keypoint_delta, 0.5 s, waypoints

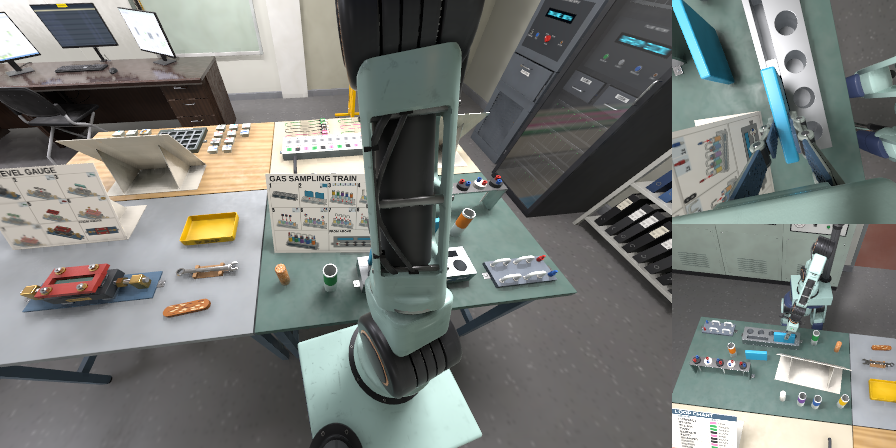R 167 620 380, 20 98 2, 12 0 -99, 20. Base. Head -16 52. Camera 754, 0 79 62, 100 0 0

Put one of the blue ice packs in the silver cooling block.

R500519500501500487498500513 E500500
